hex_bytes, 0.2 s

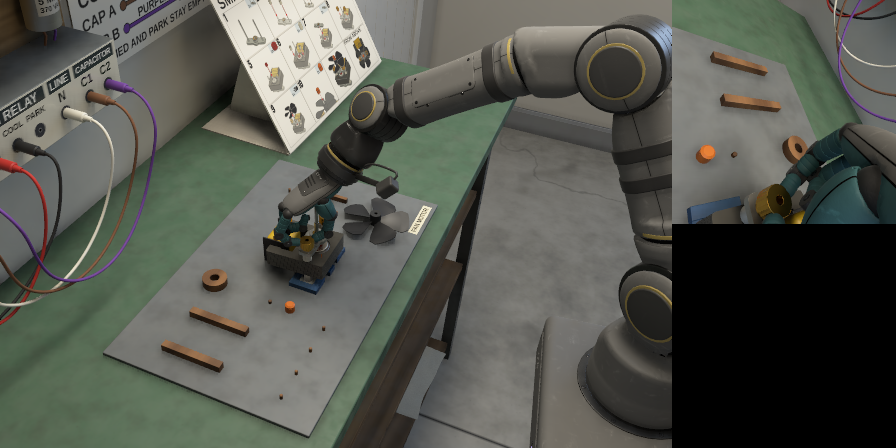R -22 674 777, 3 100 -2, -97 2 -25, 7, tips 14 25 91, 15 51 92, 6 37 59. Base. Camera 1608, 2 63 77, 100 -3 0

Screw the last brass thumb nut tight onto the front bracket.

800800800800800800E2C7E879D81A7ED86D823800800800800800800
